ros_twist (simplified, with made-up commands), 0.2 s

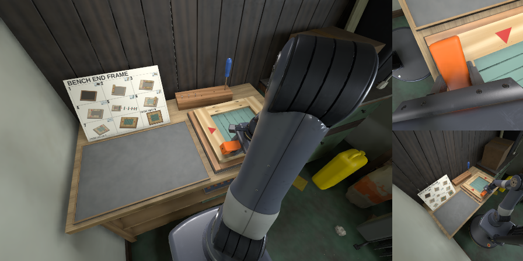R 351 -169 89, 26 24 -93, 96 -7 25, 42. Base. Head -20 49. Camera 14 130 679, 62 -23 -75, -35 -94 0

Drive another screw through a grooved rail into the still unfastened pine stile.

twist: {linear: {x: 0.000, y: 0.000, z: 0.000}, angular: {x: 0.00, y: 0.00, z: 0.00}}
gripper: {position: 0.032}
cmd_vel: {linear: {x: 0.000, y: 0.000}, angular: {z: 0.00}}
head: {pan: 0.00, tilt: 0.00}
